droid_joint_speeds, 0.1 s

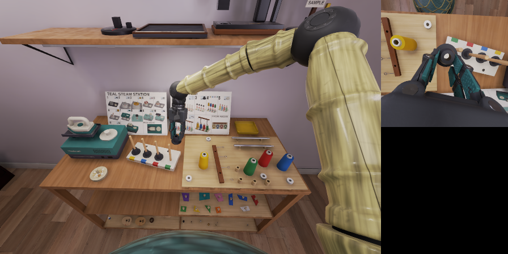R joints 120 8 49 94 -40 -61 69, 678 108 206, -25 6 -97, 23 97 0, 33. Torso joints 706. Base. Camera 134 5 742, 75 5 -66, 6 -100 0

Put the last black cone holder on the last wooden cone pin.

[0.00, -0.06, 0.01, -0.01, 0.03, 0.02, 0.04, 0.81, 0.000, 0.000, 0.000, 0.00]
